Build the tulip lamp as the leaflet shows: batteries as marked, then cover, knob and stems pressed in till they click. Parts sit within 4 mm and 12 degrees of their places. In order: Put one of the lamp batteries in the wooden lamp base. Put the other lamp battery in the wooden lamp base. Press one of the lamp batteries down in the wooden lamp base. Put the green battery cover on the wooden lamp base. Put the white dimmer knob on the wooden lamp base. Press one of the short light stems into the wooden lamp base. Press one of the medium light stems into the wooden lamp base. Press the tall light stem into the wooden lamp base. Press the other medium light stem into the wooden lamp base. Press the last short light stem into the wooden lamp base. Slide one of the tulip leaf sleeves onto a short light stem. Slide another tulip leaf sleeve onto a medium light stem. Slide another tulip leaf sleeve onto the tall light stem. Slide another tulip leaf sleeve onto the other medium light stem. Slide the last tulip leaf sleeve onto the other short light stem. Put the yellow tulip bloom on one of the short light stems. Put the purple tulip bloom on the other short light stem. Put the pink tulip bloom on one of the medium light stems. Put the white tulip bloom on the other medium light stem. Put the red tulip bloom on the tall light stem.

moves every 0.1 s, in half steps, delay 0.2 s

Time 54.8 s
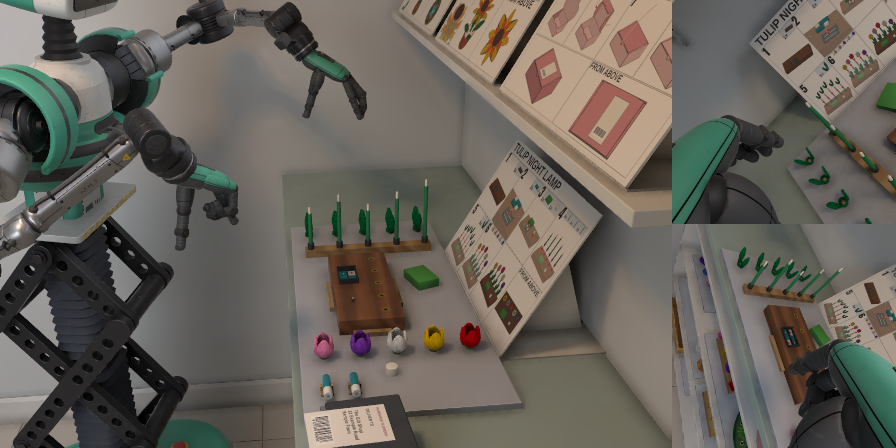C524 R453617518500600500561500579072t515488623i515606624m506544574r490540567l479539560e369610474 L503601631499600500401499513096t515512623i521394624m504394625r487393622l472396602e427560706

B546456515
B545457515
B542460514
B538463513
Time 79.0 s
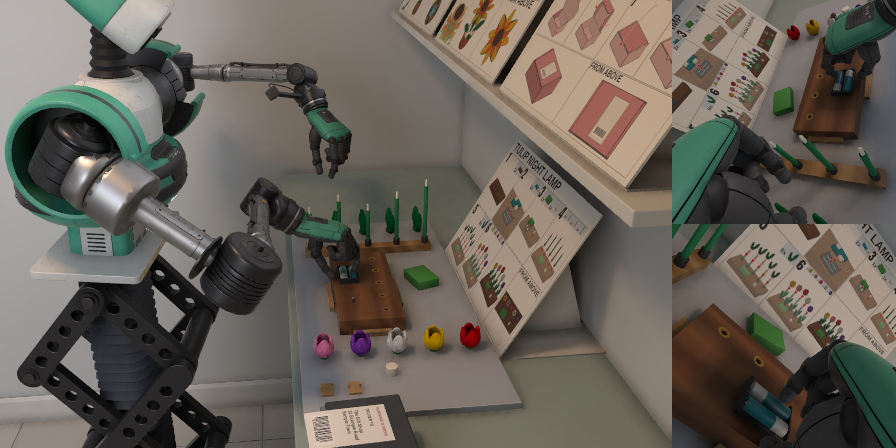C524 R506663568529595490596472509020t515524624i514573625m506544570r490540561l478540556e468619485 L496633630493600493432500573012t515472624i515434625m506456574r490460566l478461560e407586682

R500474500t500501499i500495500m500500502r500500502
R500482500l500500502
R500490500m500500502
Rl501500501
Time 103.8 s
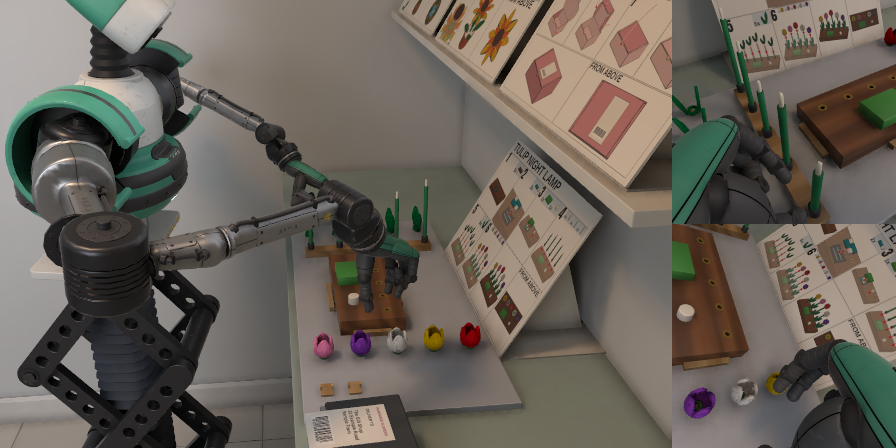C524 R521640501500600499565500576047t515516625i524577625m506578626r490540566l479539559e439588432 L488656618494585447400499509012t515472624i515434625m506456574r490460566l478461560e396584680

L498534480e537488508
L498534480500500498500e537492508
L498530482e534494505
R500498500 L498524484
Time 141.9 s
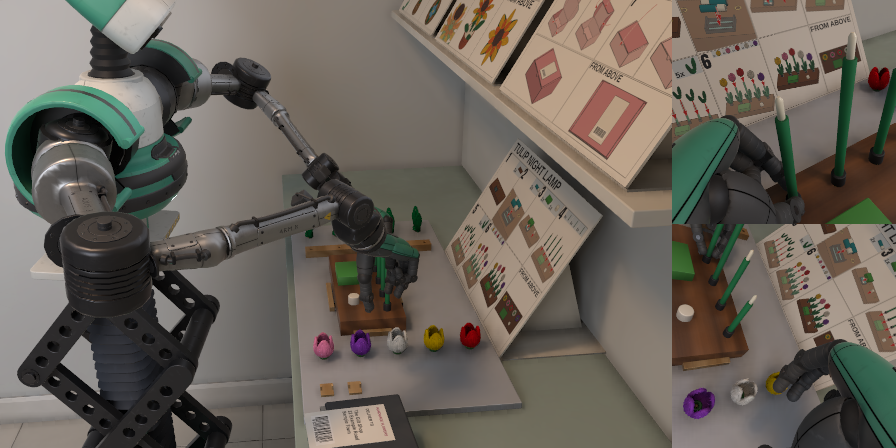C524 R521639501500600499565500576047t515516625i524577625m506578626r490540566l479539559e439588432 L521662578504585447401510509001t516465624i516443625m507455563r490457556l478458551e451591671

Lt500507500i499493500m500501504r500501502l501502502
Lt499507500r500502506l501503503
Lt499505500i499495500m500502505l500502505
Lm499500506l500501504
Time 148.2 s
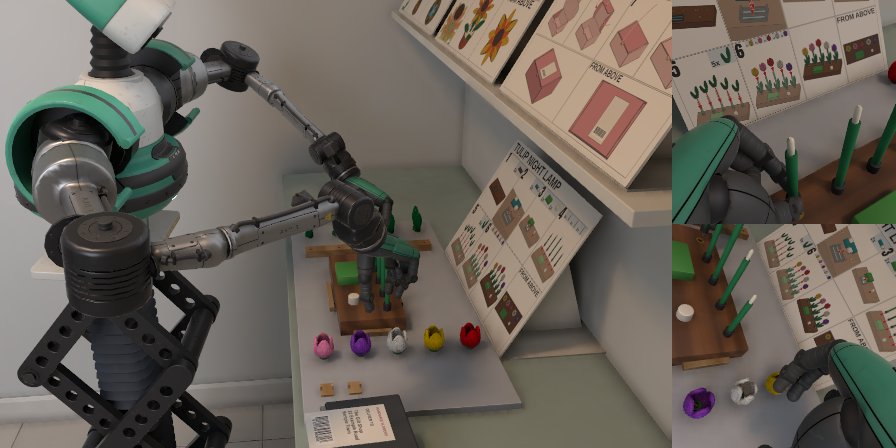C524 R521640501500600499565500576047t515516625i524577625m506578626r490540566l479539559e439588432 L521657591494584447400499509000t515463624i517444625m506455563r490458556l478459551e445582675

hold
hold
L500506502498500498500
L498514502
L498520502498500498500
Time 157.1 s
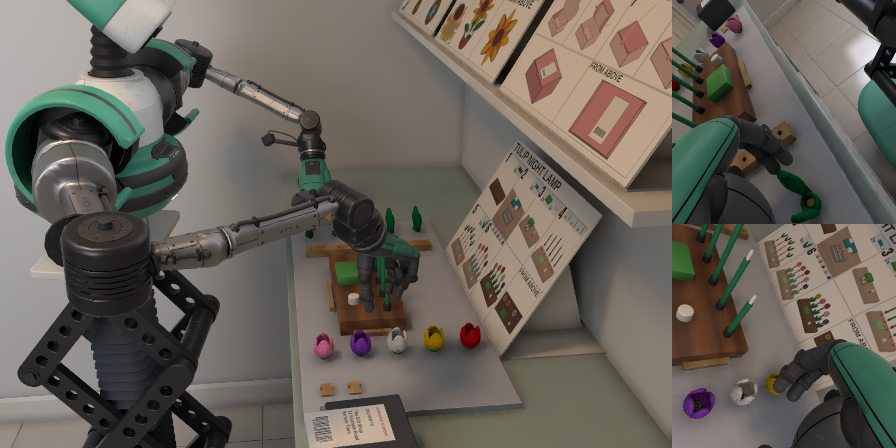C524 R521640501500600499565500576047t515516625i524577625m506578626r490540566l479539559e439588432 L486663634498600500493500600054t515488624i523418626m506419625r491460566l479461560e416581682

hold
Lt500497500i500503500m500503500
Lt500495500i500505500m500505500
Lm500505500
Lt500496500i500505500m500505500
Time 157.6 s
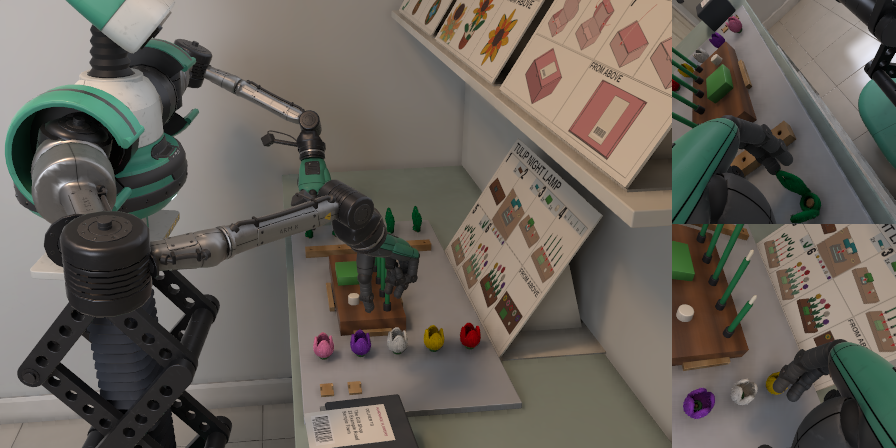C524 R521640501500600499565500576047t515516625i524577625m506578626r490540566l479539559e439588432 L486663634499600500493500600051t515486624i523420626m506420625r491460566l479461560e416581682

Lt500496500i500505500m500505500
Lt500496500i500506500m500505500
Lt500496500i500506500m500505500
Lt500499500i500501500m500501500
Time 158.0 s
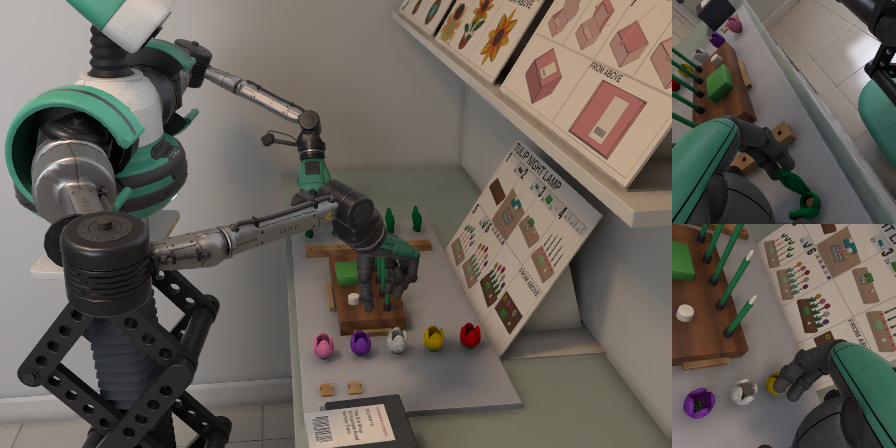C524 R521639501500600499565500576047t515516625i524577625m506578626r490540566l479539559e439588432 L486663634499600500493500600041t515482624i523425626m506426625r491460566l479461560e416581682

Lt501493499i500502499m500502499r500500498l500500499
L500500500t501491499i500502499r500500497l500500497
L500496500t501491499i500505499m500504499
L500480500r500500497l500500497
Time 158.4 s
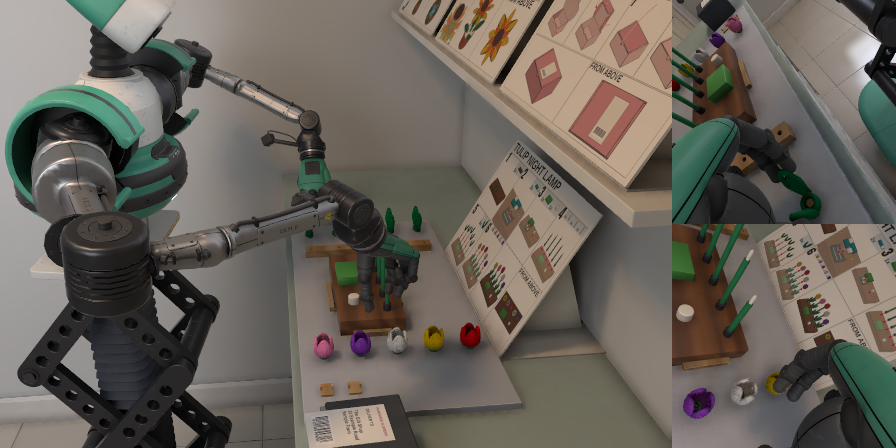C524 R521640501500600499565500576047t515516625i524577625m506578626r490540566l479539559e439588432 L486663634499600500493500600039t515482625i523427626m506428626r491460566l479461560e416581682

L500456500500498500500r500500497
L500430498500490500500l501499498
L500412496500482500500r499500497l501499498
L500402484500476500500e456502498
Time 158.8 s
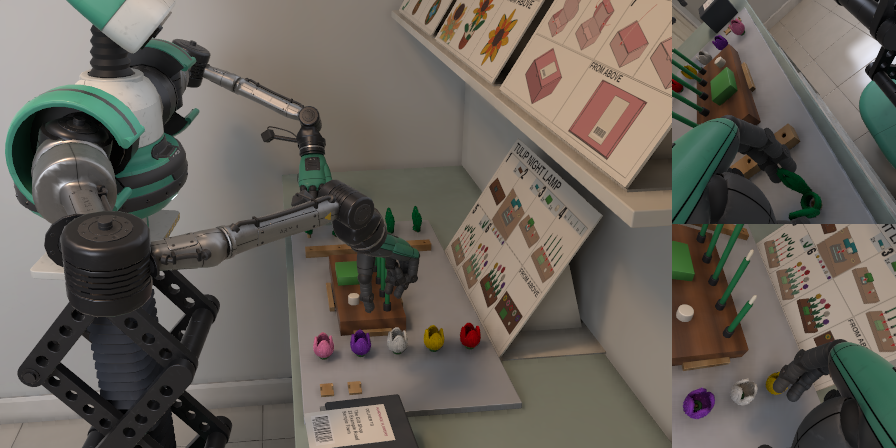C524 R521640501500600499565500576047t515516625i524577625m506578626r490540566l479539559e439588432 L486660634499600500492500600037t515480625i524428625m507428625r491460562l479461556e414581682

L499406468500472500500r500499498l500500498e464504499
L502432436500470502500e488504499
L505464406498470502500e514498501
L507488388498472500500r499499499l500499499e536496503
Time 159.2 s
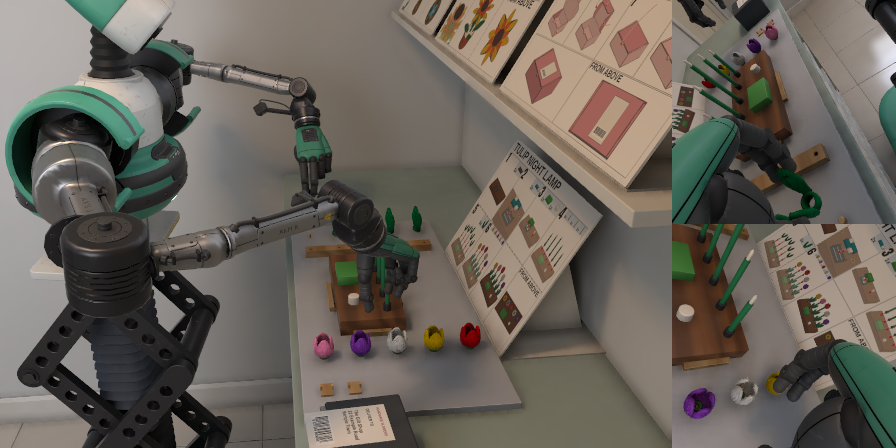C524 R521640501500600499565500576047t515516625i524577625m506578626r490540566l479539559e439588432 L486639630499600500475499597037t515480625i524428625m507428625r490459559l479460553e405581682

L507496384500472500500e550494503
L509498384500474500500
L511498385498474500500
L519498387498474498500
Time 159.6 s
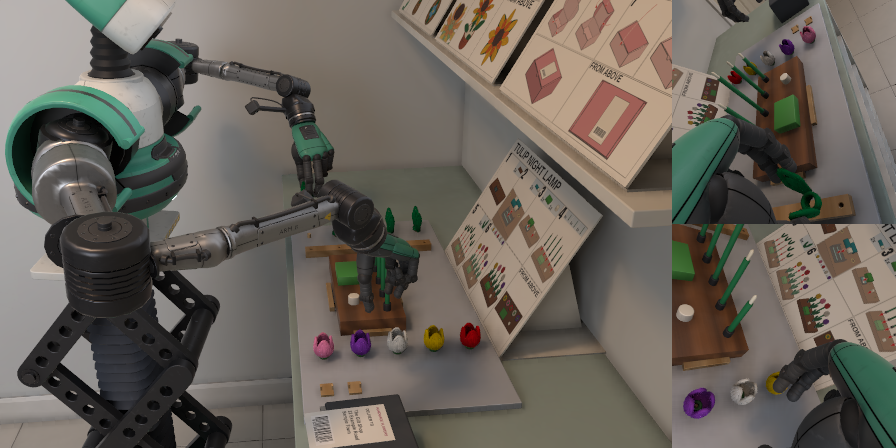C524 R521639501500600499565500576047t515516625i524577625m506578626r490540566l479539559e439588432 L487637611498600500458499591037t515480625i524428625m507428625r490459558l479459552e412580682

L527494388498472498500
L537492391500472498500
L544490394500472500500e636486447
L554488399500472500500
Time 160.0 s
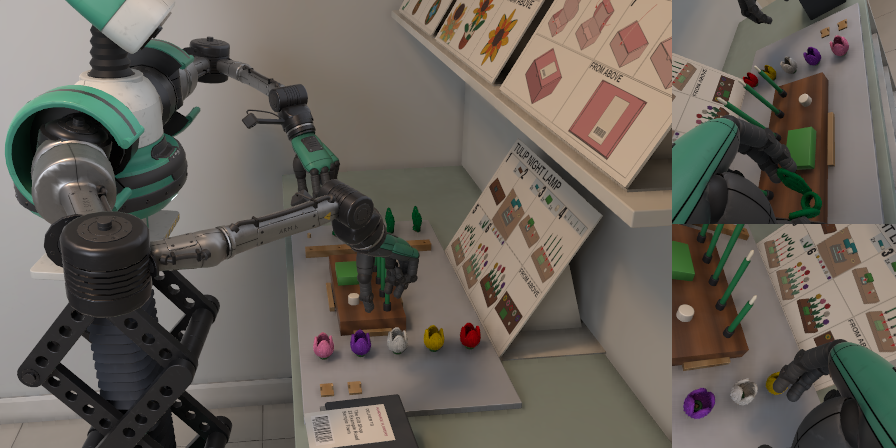C524 R521639501500600499565500576047t515516625i524577625m506578626r490540566l479539559e439588432 L490636589499600500442499582037t515480625i524428625m507428625r490458558l478459552e432579680

L563486404500472498500
L567486408500474498500
L569486410500474498500
L571484410500474498500e584488404
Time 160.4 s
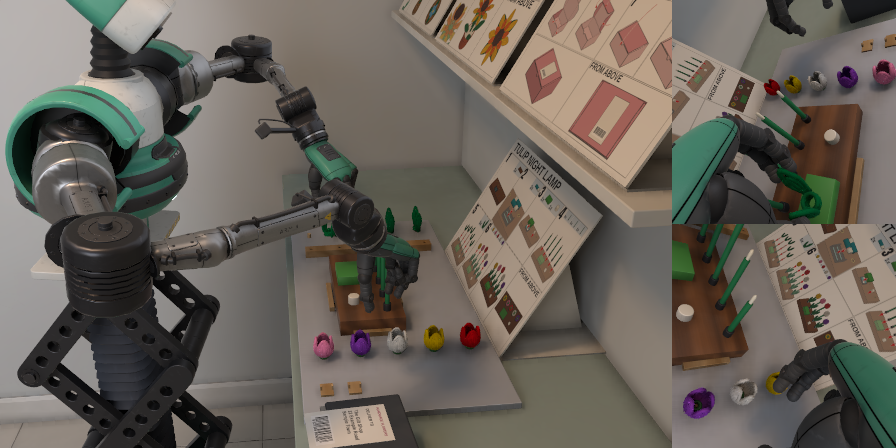C524 R521640501500600499565501576047t515516625i524577625m506578626r490540566l479539559e439588432 L501634569498600500428499569037t515480625i524428625m507428625r490458558l478459552e458577667

L571484412500472498500e572486402
L568484416500474498500e560488403
L562486422500476498500
L550490440500482498500
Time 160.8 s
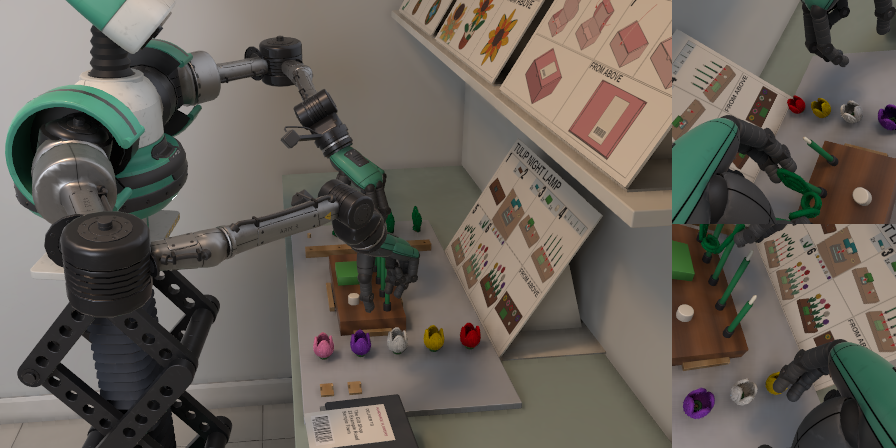C524 R521639501500600499565500576047t515516625i524577625m506578626r490540566l479539559e439588432 L516630549498600500415499553037t515480625i524428625m507428625r490458558l478459552e478574644

L534494459500488498500
L518498482
L505498494500498500500
hold
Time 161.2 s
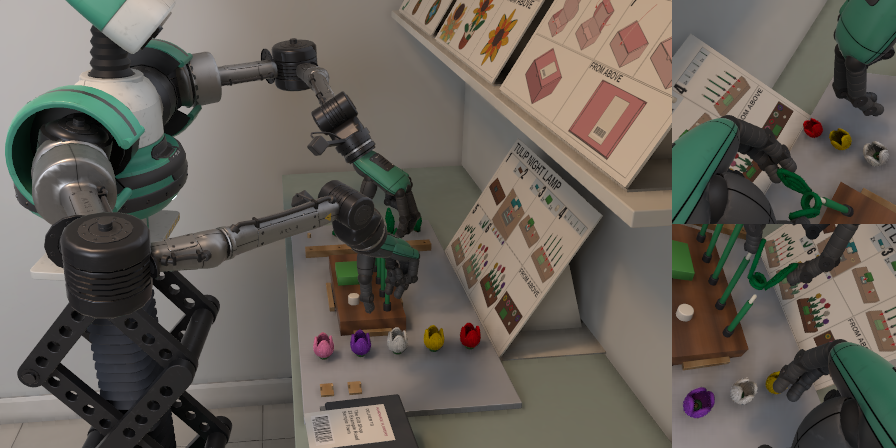C524 R521640501500600499565500576047t515516625i524577625m506578626r490540566l479539559e439588432 L524629539499600500410499544037t515480625i524428625m507428625r490458558l478459552e483574633

L500500500
hold
L500506502498498496500
L500514504499496494500
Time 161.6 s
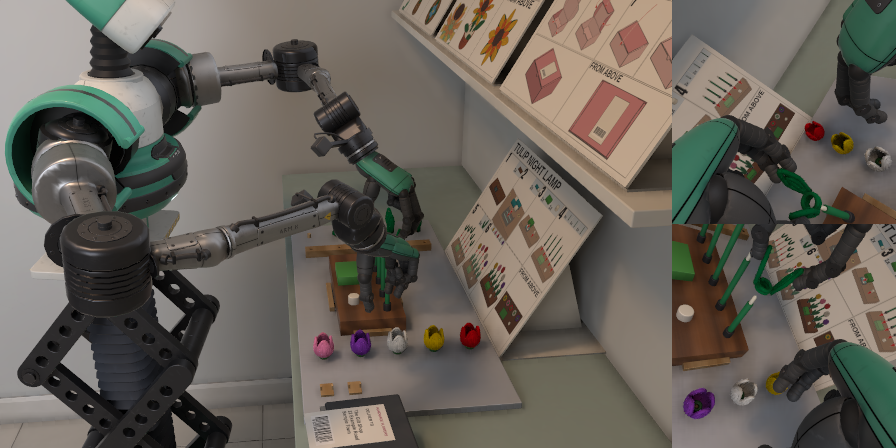C524 R521639501500600499565500576047t515516625i524577625m506578626r490540566l479539559e439588432 L525628538499600500410499543037t515480625i524428625m507428625r490458558l478459552e483574632

L497522506499496494500
L498526504
L500532502
L500534500
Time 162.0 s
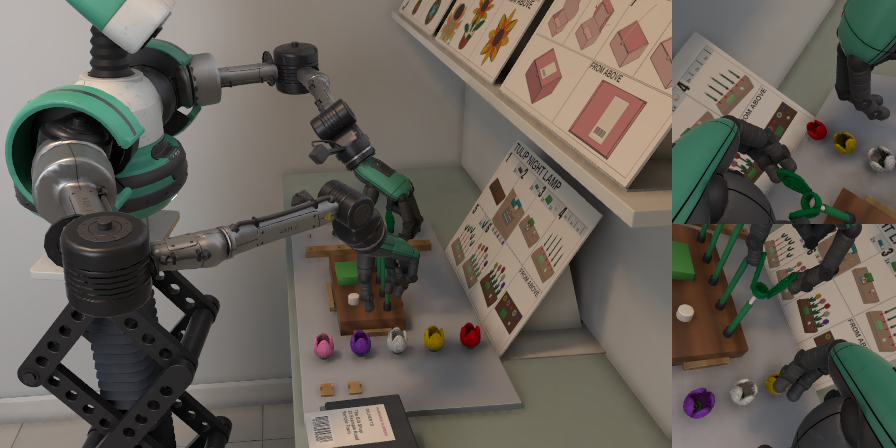C524 R521639501500600499565500576047t515516625i524577625m506578626r490540566l479539559e439588432 L525632538502600499409502541037t515480625i524428625m507428625r490458558l478459552e483576633

L500540500e503512494
L498548500
L500558500
L500562500
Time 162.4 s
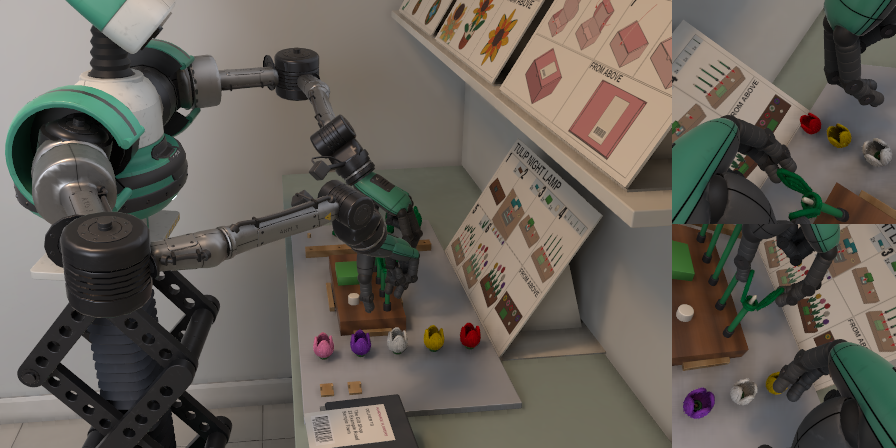C524 R521640501500600499565500576047t515516625i524577625m506578626r490540566l479539559e439588432 L525639538502600499409502541037t515480625i524428625m507428625r490458558l478459552e483578633

L500556500
L500546502
L500528502
L500512500
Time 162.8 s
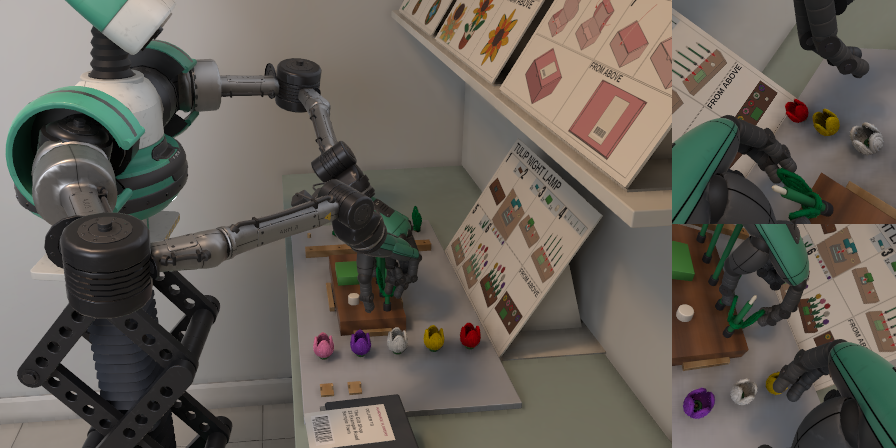C524 R521639501500600499565500576047t515516625i524577625m506578626r490540566l479539559e439588432 L525651538502600499409502541037t515480625i524428625m507429625r490458558l478459552e484584631

Lt502492498i499504499r500499499
hold
hold
Lt501494499i499503499m500503499
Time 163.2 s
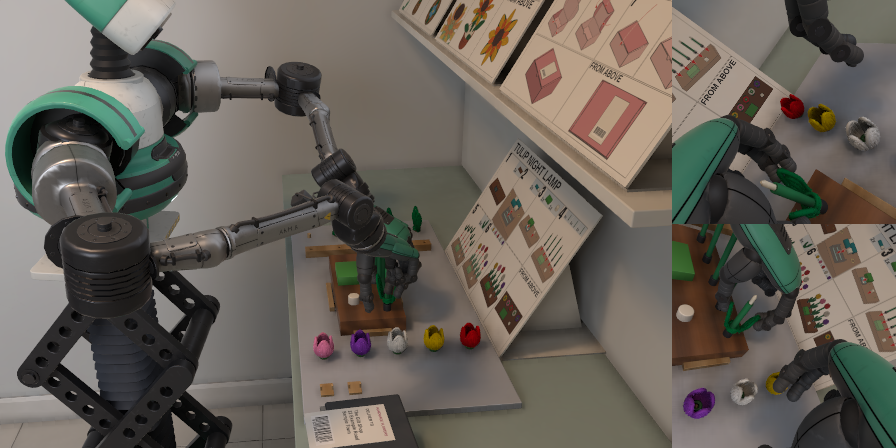C524 R521639501500600499565500576047t515516625i524577625m506578626r490540566l479539559e439588432 L525653538502600499409502541037t516480624i524428625m507429625r490458557l478459552e483586631

Lt500498500i500501500m500501500
Lt500501500i500499500m500499500
Lt500501500i500499500m500498500
Lt500502500i500498500m500498500
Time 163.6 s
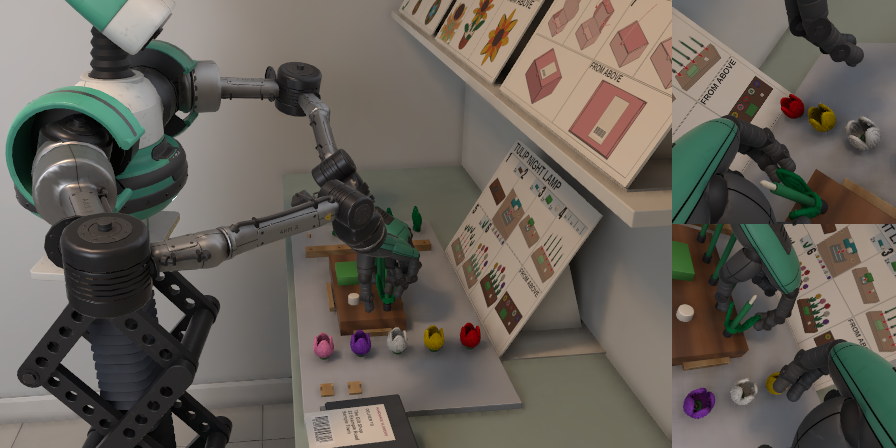C524 R521640501500600499565500576047t515516625i524577625m506578626r490540566l479539559e439588432 L525653538502600499409502541038t516481624i524427625m507428625r490458557l478459552e483586631

Lt500502500i500497500m500497500
Lt500505500i500494500m500493500r500501501l500501501
Li500494500m500493500r500502503l501502503
Lt499504500r500502507l501503503
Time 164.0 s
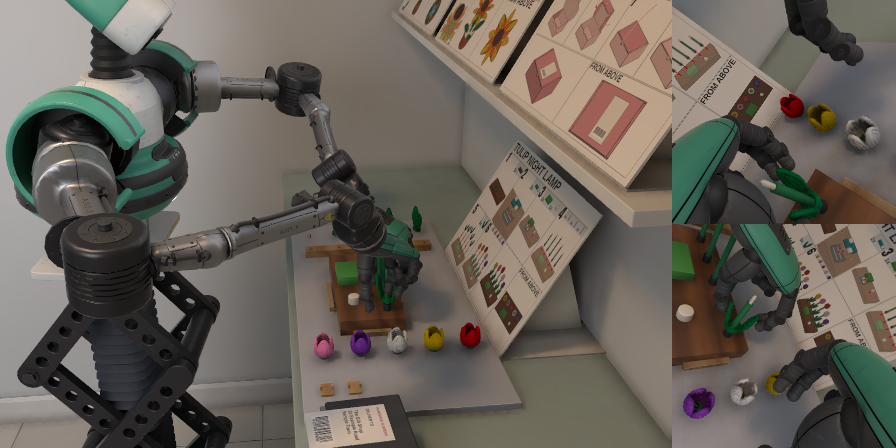C524 R521640501500600499565500576047t515516625i524577625m506578626r490540566l479539559e439588432 L525653538502600499409502541046t516484624i524423625m507424625r490458557l478459552e483586631

Ll500501505
L500496500r500500504
L500476500r500500502l500499503e500482502
L500450500r500500502e499472506
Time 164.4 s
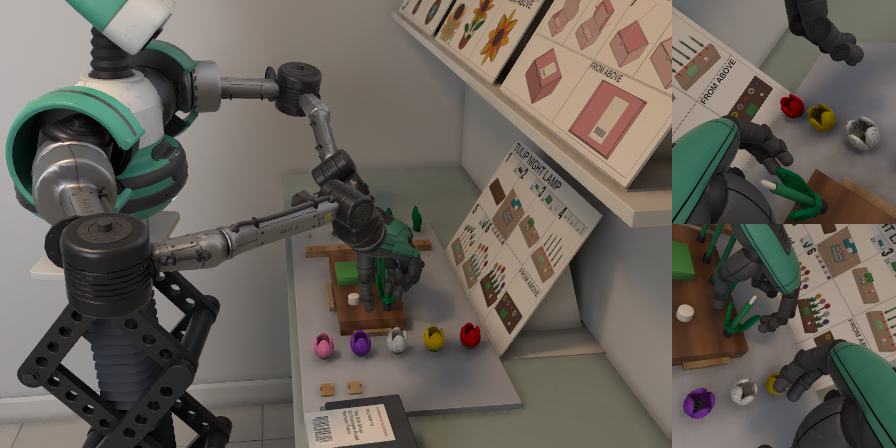C524 R521640501500600499565500576047t515516625i524577625m506578626r490540566l479539559e439588432 L525653538502600499409502541054t515488624i524419625m507419625r490460564l478461557e483586631

L500422500500502498500l501500501e499458508
L496410504500508500500e496456516
L486406519502518498500e486454539
L474420540504530498500e474458562
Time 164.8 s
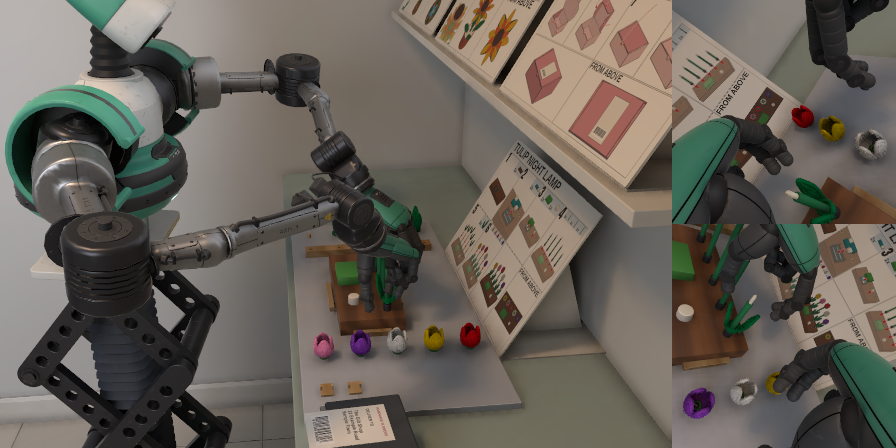C524 R521640501500600499565500576047t515516625i524577625m506578626r490540566l479539559e439588432 L525640539503600499410503542054t515488624i524419625m507419625r490460566l479461559e483579633

L457450568504534498500
L443482591504532498500
L436498602502532498500
L436500602502532498500
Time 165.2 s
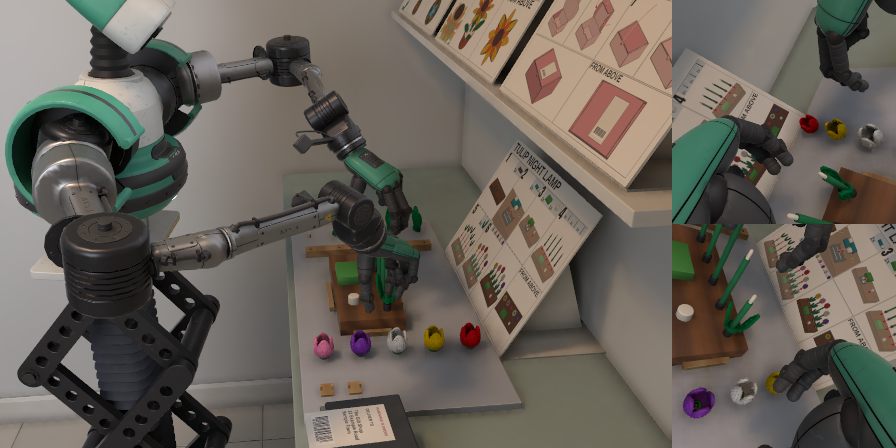C524 R521640501500600500565500576047t515516625i524577625m506578626r490540566l479539559e439588432 L519629548504600500419503558054t515488624i524419625m507419625r490460566l479461559e479573643

L438502603504532498500
L440502603504532498500
L448502607504532498500
L457502612504532500500
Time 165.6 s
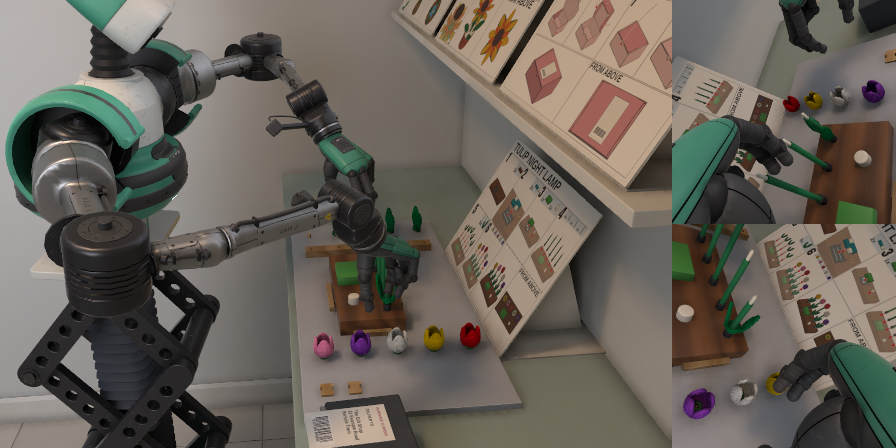C524 R521640501500600500565500576047t515516625i524577625m506578626r490540566l479539559e439588432 L507629568507600501433504574054t515488624i524419625m507419625r490460566l479461559e462575664

L469502618504534500500
L479502618504534498500
L491502620504532498500
L500500621504532498500
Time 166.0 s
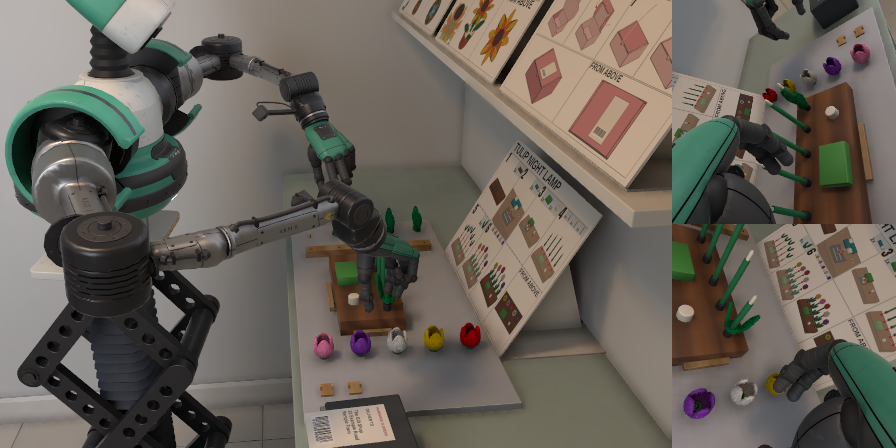C524 R521639501500600500565500576047t515516625i524577625m506578626r490540566l479539559e439588432 L499629591509600501452503588054t515488624i524419625m507419625r490460566l479461559e437577678

L506500621504532500500
L512502622504532498500
L515508620504534498500
L513520614504532498500
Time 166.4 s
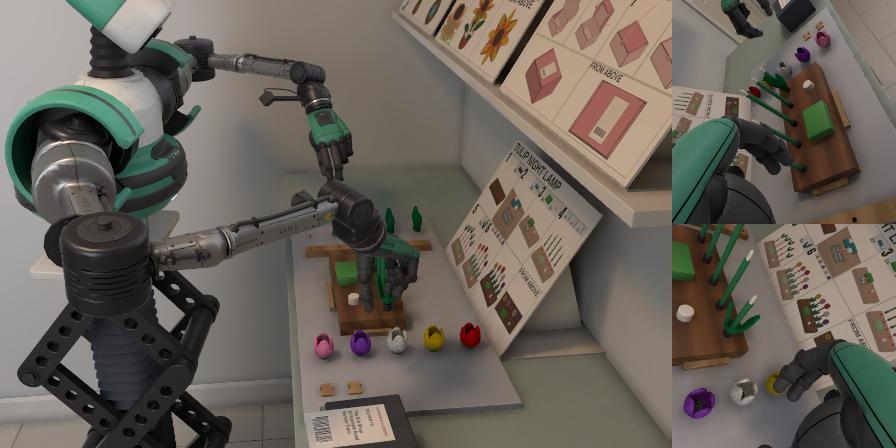C524 R521639501500600500565500576047t515516625i524577625m506578626r490540566l479539559e439588432 L499628614511599501472502596054t515488624i524419625m507419625r490460566l479461559e420579682

L508554587504524500500
L505588555
L502608524502504500500
L501604508
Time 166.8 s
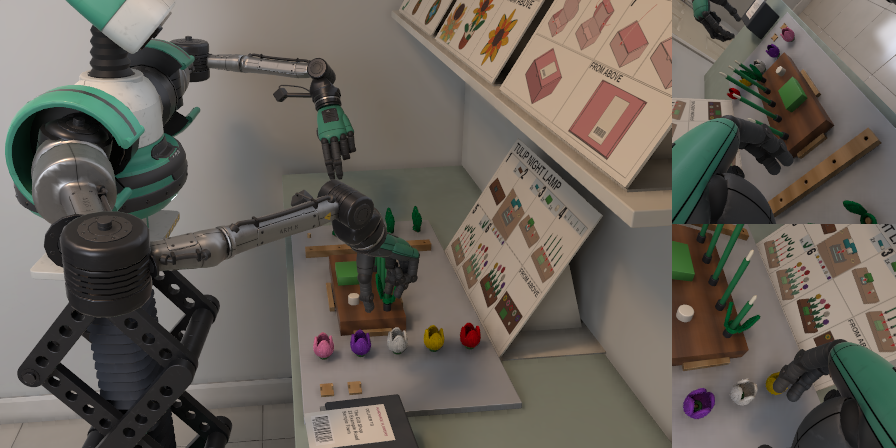C524 R521639501500600499565500576047t515516625i524577625m506578626r490540566l479539559e439588432 L501635634513599500491501600054t515488624i524419625m507419625r490460566l479461559e417579682

L500582502
L498554500
L498526500
hold
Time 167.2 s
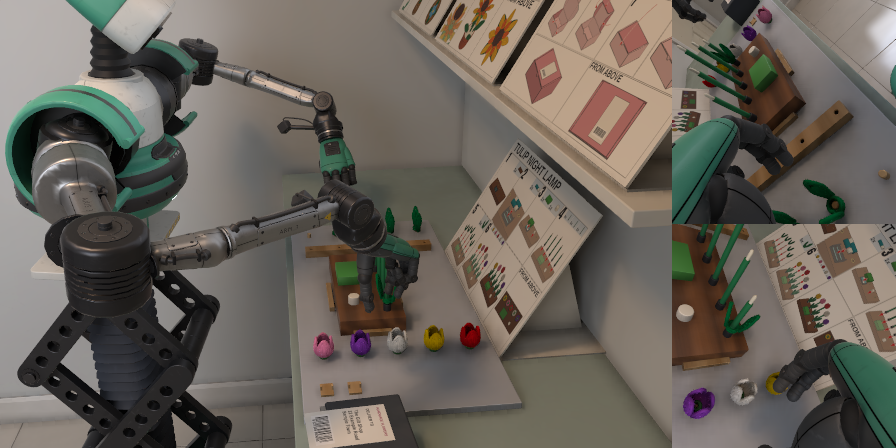C524 R521640501500600499565500576047t515516625i524577625m506578626r490540566l479539559e439588432 L501655636513599501492500600054t515488624i524419625m507419625r490460566l479461559e421580682

hold
L500500500
hold
L500508500
L500524500500502502500
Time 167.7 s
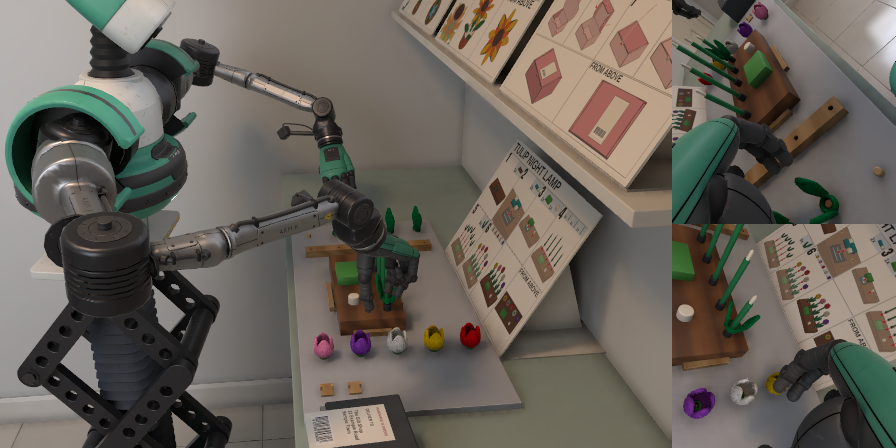C524 R521639501500600499565500576047t515516625i524577625m506578626r490540566l479539559e439588432 L501656636513599501492500600054t515488624i524419625m507419625r490460566l479461559e421580682

L500536500
L502536498
L502526500
hold
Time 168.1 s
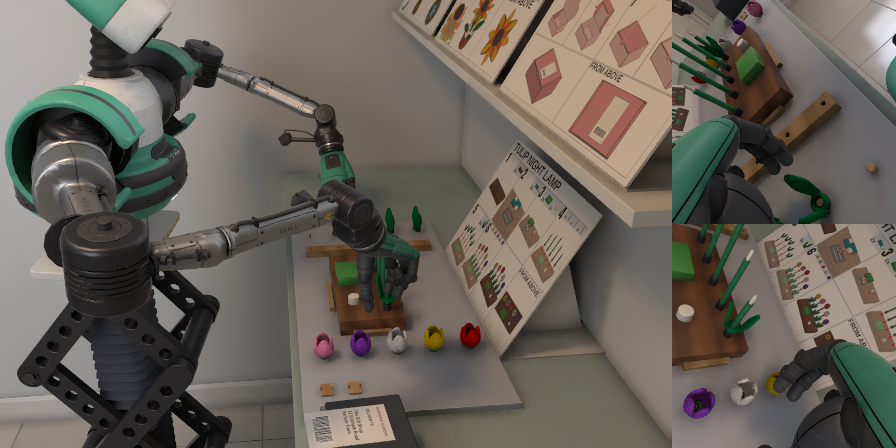C524 R521640501500600499565500576047t515516625i524577625m506578626r490540566l479539559e439588432 L501661636512599501493500600054t515488624i524419625m507419625r490460566l479461559e423581682

hold
hold
hold
hold
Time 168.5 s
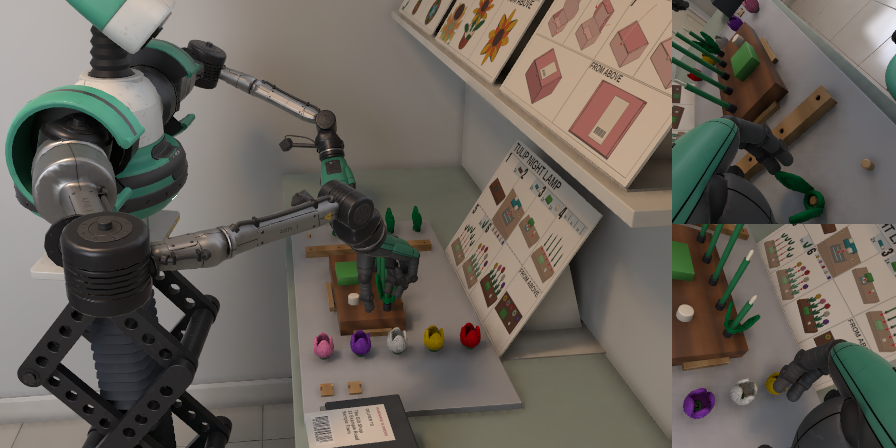C524 R521639501500600499565500576047t515516625i524577625m506578626r490540566l479539559e439588432 L501664635512599501493500600054t515488624i524419625m507419625r490460566l479461559e425582681

Lt500494500i500505500m500505500
hold
Li500505500m500505500
Lt500496500i500504500m500505500
Lt500496500i500504500m500505500
Li500504500m500505500
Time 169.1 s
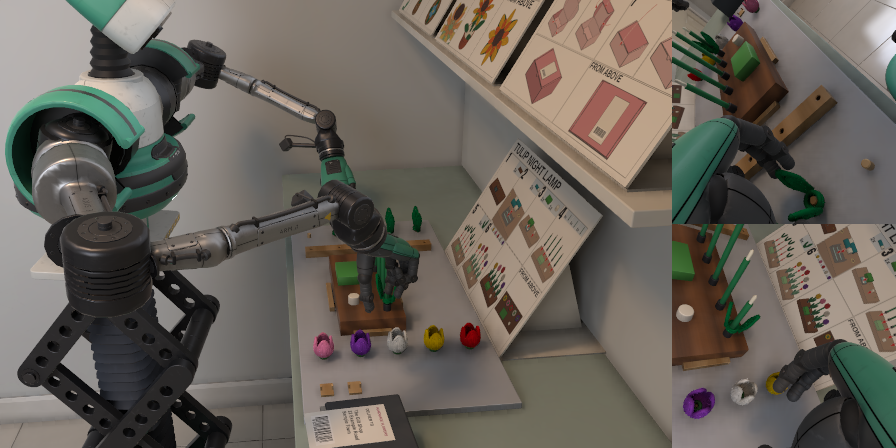C524 R521640501500600499565500576047t515516625i524577625m506578626r490540566l479539559e439588432 L501664635512599501493500600043t515483624i524425625m507424625r490460566l479461559e424582681

Lt500501500i500504500m500501500
Lt500497500i500501500m500502499
Lt501492499i500501500m500503499r500500497l500500498
hold
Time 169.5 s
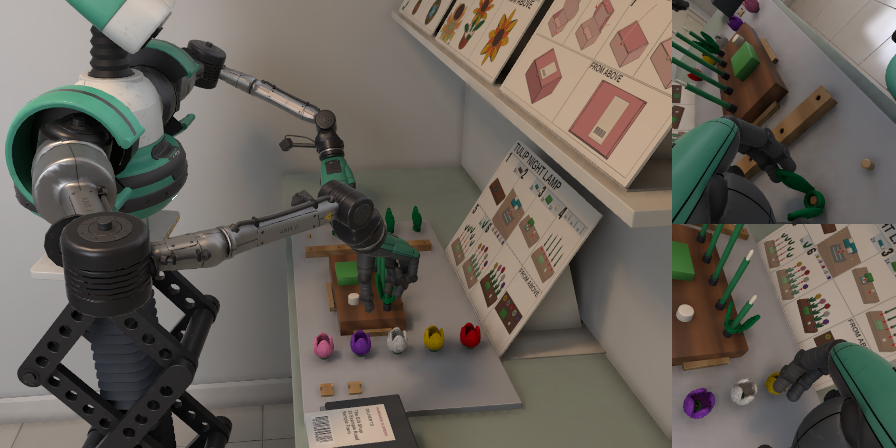C524 R521640501500600499565500576047t515516625i524577625m506578626r490540566l479539559e439588432 L501664635512599501493500600039t515482624i524428625m507428626r490460566l479461559e424582681

L498488500t501491499i500503499m500504499r500500497l501500497
L498468500t500492499i499504499r500500497
L500440500500494498500m500505499l501499498
L500416498500486500500r500500497l500500498
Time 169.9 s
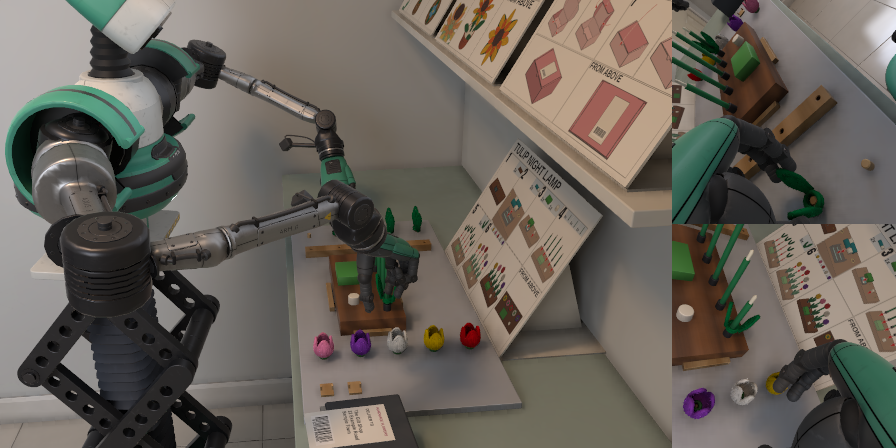C524 R521640501500600499565500576047t515516625i524577625m506578626r490540566l479539559e439588432 L501663636512599501493500600037t515480624i524427625m507428625r490460563l479461557e424581682

L498398498500478500500
L500388498500474500500r500499498l500499498
L500384500500474500500
L500382500500474502500
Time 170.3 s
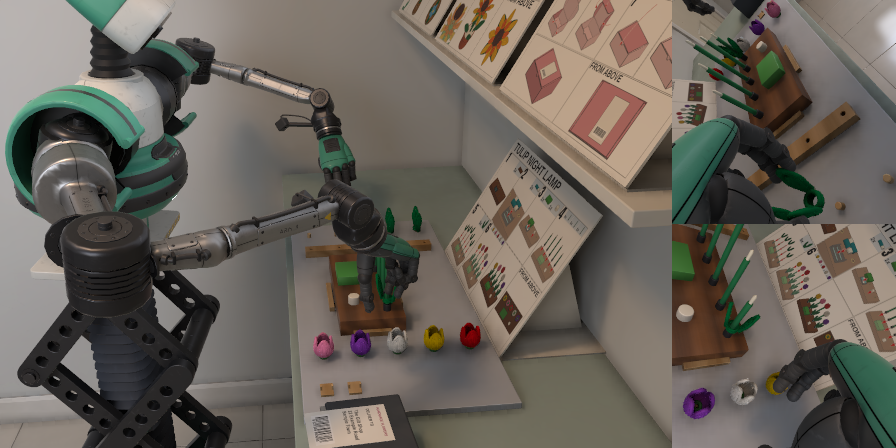C524 R521640501500600499565500576047t515516625i524577625m506578626r490540566l479539559e439588432 L501648635513599502484500599037t515480624i523427625m507429625r490460560l479461554e418579682

L503388486500472502500r500499499l500499499
L510400461500468500500
L519426431500468500500
L525462406500468500500t501493499r499499499
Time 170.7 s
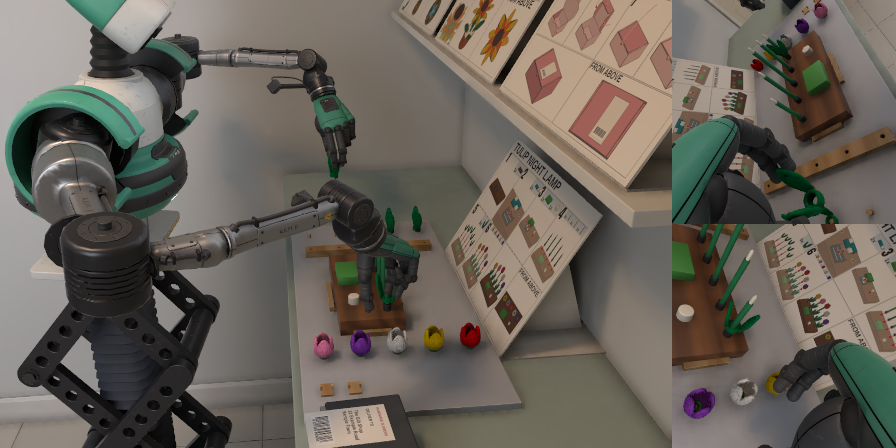C524 R521639501500600499565500576047t515516625i524577625m506578626r490540566l479539559e439588432 L502622634512599505464500593037t515480624i523427625m507429625r490459558l479459553e412577682

L529488390498470500500
L531500384498472500500
L531500384498474500500
L531500384500474500500e609496472
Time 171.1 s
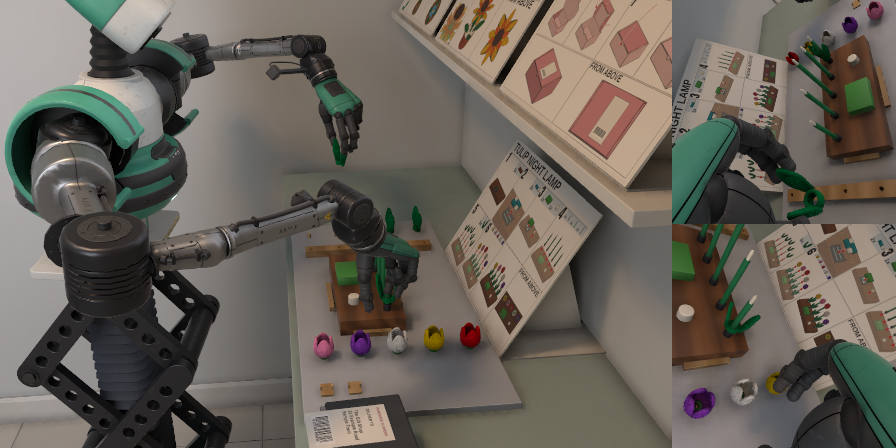C524 R521639501500600499565500576047t515516625i524577625m506578626r490540566l479539559e439588432 L506615618511599508446499584037t515480624i523427625m507429625r490458558l478459552e421577682

L529500384500472500500e612488463
L529500382500472498500
L529504384500472498500
L531500384500472498500
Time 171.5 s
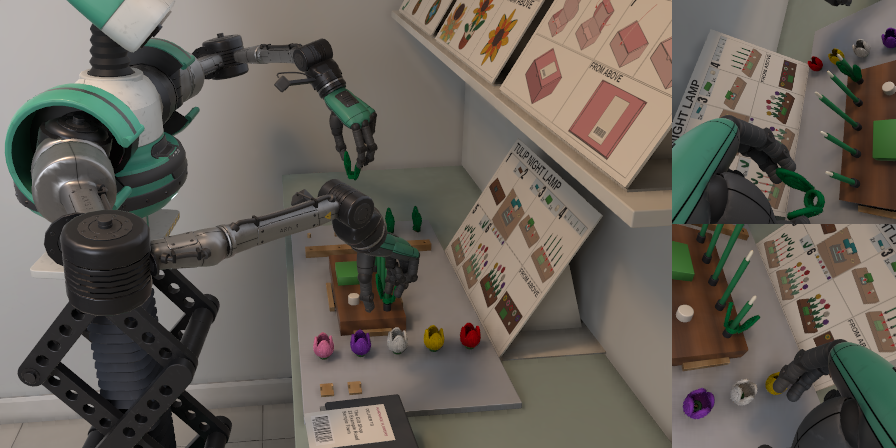C524 R521639501500600499565500576047t515516625i524577625m506578626r490540566l479539559e439587432 L512615596509599509432499573037t515480624i523427625m507429625r490458557l478459552e442576677

L531500384500472500500
L531500384500472500500e600486395
L529506388500474500500e585484394
L528516398500474498500
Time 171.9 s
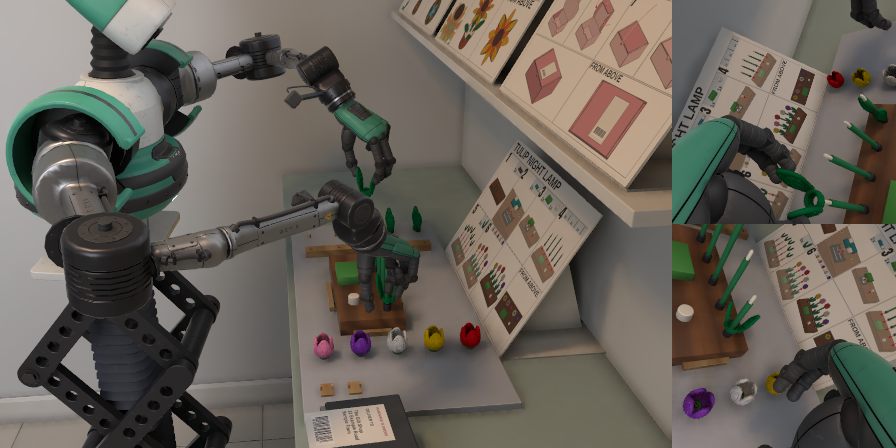C524 R521639501500600499565500576047t515516625i524577625m506578626r490540566l479539559e439588432 L518615573507599511419499558037t515480624i523427625m507429625r490458557l478459552e465575661

L520528422500480498500
L510540457
L503536486
hold
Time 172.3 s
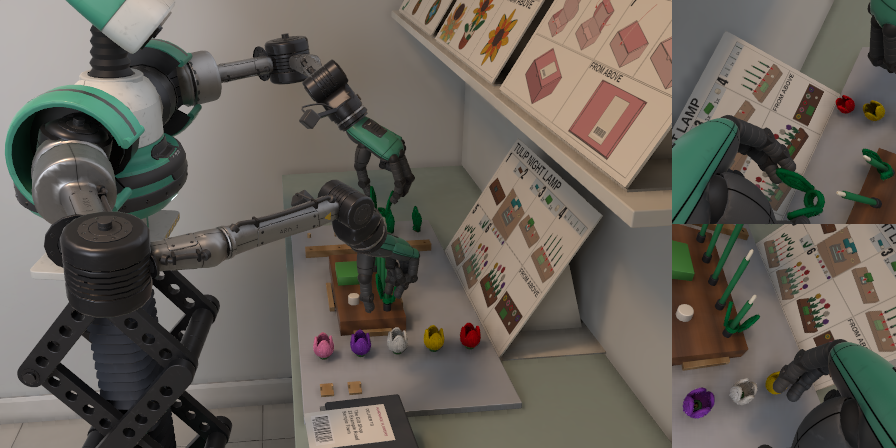C524 R521640501500600499565500576047t515516625i524577625m506578626r490540566l479539559e439588432 L523618552505599512410499544037t515480624i523427625m507429625r490458557l478459552e479573641

L500504502
hold
hold
L500508504496500498500
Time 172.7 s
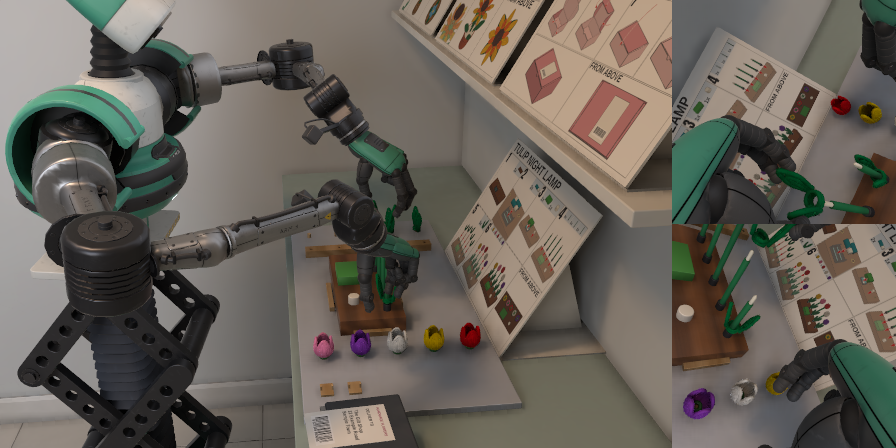C524 R521639501500600499565500576047t515516625i524577625m506578626r490540566l479539559e439588432 L524622551505599512410499543037t515480624i523427625m507429625r490458557l478459552e481575639

L497516508492500495500
L497528508492500495500
L498534504
L500542500
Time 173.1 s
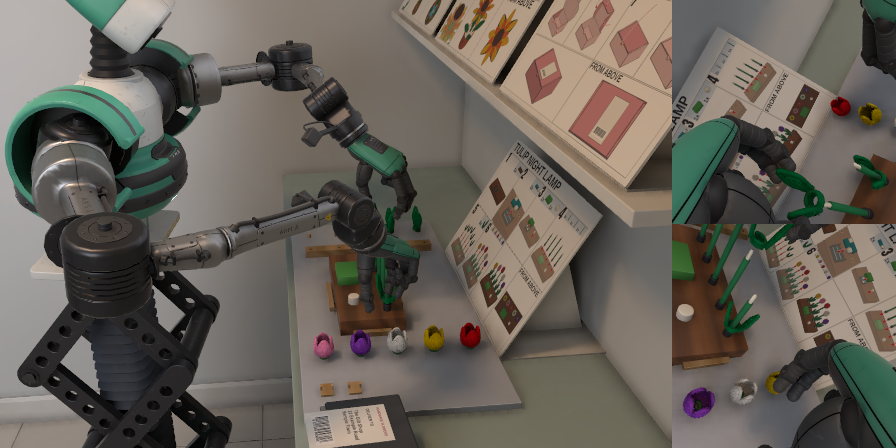C524 R521640501500600500565500576047t515516625i524577625m506578626r490540566l479539559e439588432 L524624551507599510410502543037t515480624i523427625m507429625r490458557l478459552e480576641

L500546498e500514500
L500558500
L500570500
L500578502
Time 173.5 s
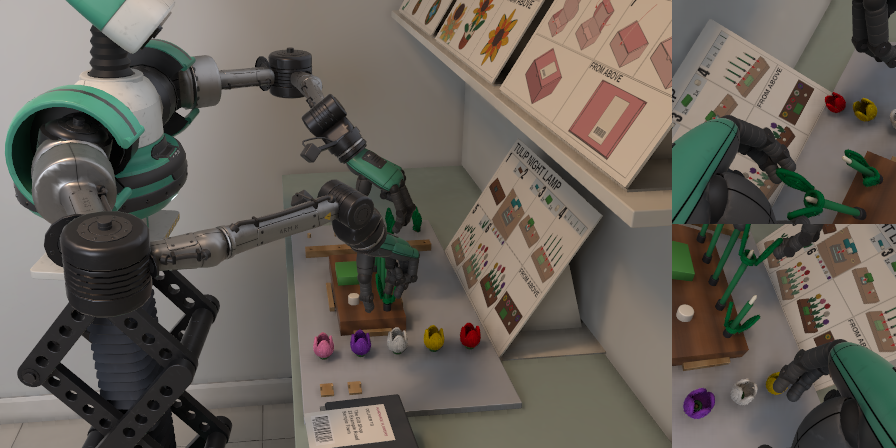C524 R521640501500600499565500576047t515516625i524577625m506578626r490540566l479539559e439588432 L524632551508599508410503543037t515480624i523427625m507429625r490458557l478459552e479580642

L498576500
L498564500
L498548500e501518494
L500526500
